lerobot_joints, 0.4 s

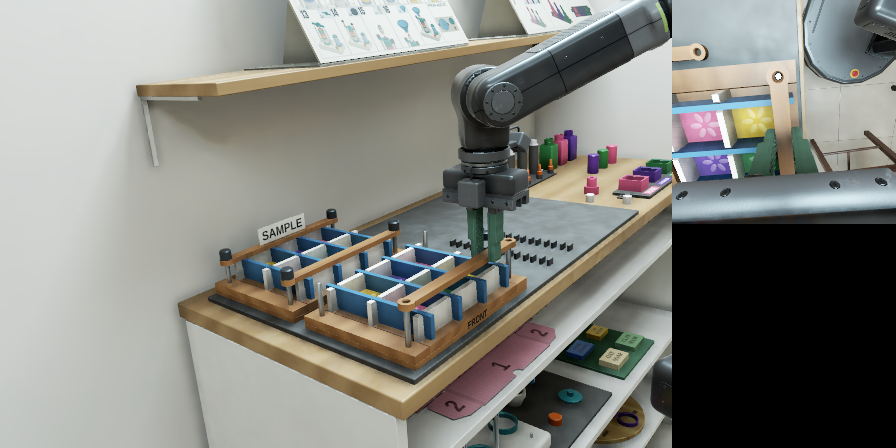R joints -67 19 95 0 67 -46, 278 343 98, 0 0 -100, -93 -38 0, 17. Torso joints 327. Base. Camera -386 845 414, 88 -36 -30, -40 -91 -9
{"j1.pos": -66.6, "j2.pos": 18.7, "j3.pos": 94.7, "j4.pos": 0.1, "j5.pos": 66.6, "j6.pos": -45.7, "grip.pos": 15, "t1.pos": 326.8, "forward.pos": 0.0, "left.pos": 0.0, "turn_left.pos": 0.0}

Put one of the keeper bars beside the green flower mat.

{"j1.pos": -66.7, "j2.pos": 19.9, "j3.pos": 96.2, "j4.pos": 0.1, "j5.pos": 63.9, "j6.pos": -45.7, "grip.pos": 0, "t1.pos": 326.8, "forward.pos": 0.0, "left.pos": 0.1, "turn_left.pos": 0.0}
